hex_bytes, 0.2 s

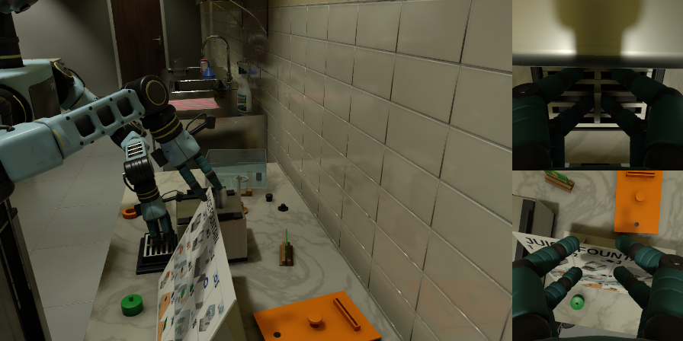R -109 334 744, 44 88 17, 37 0 -93, 34, tips 19 -25 131, 19 25 131, -19 25 131, -19 -25 131. L -276 607 984, 20 98 4, 20 -1 -98, 26, tips 19 21 131, 19 -21 131, -19 -10 132, -19 10 132. Base. Camera 1423, 0 38 93, 100 1 0

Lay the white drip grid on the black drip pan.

800800800800800800B15800800800800800800800800800800800800800800800800800800B3080083E7F88007BF7FA8007B280B80084F80B800800800
